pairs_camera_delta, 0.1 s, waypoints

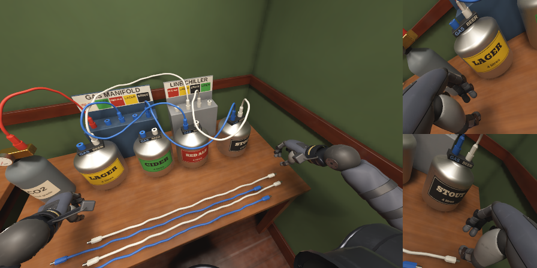R 326 103 622, -13 61 78, -12 -79 60, 23, tips 15 28 124, 24 66 126, 7 65 125, -10 40 66, -21 39 60. L -398 253 494, -7 64 76, 55 67 -51, 23, tips 14 -28 124, 24 -66 125, 6 -66 125, -10 -40 66, -21 -39 59. Base. Camera 682, 0 -74 -68

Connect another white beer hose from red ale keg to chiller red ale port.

R: position x=+27 y=+62 z=+71 rotation rx=-2.7 ry=+3.2 rz=-14.9 thumb thumb_x=+0 thumb_y=+0 thumb_z=+0 index index_x=+0 index_y=+1 index_z=+0 ring ring_x=+0 ring_y=+0 ring_z=+0 little little_x=+0 little_y=+0 little_z=+0 | L: position x=+15 y=+87 z=+11 rotation rx=-9.7 ry=+0.4 rz=+13.8 grip=+1 thumb thumb_x=+0 thumb_y=+0 thumb_z=+0 middle middle_x=+0 middle_y=+0 middle_z=+0 ring ring_x=+0 ring_y=+0 ring_z=-2 little little_x=+1 little_y=+0 little_z=-1 | base forward=+0 left=+0 turn_left=+0.0
